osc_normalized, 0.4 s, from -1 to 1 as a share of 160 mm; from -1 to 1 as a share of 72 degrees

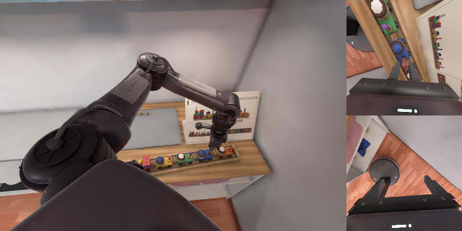R 264 -362 272, 0 0 -100, 0 -100 0, 110. L 489 133 115, 0 0 -100, 92 40 0, 24. Base. Head 42 48. Camera 113 51 721, 49 45 -74, 67 -74 0

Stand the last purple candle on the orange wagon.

[0.000, 0.000, 0.000, 0.000, 0.000, 0.000, -1.00, -0.154, 0.477, 0.005, 0.002, 0.000, 0.057, 0.45, 0.000, 0.000, 0.000, 0.000, 0.000]
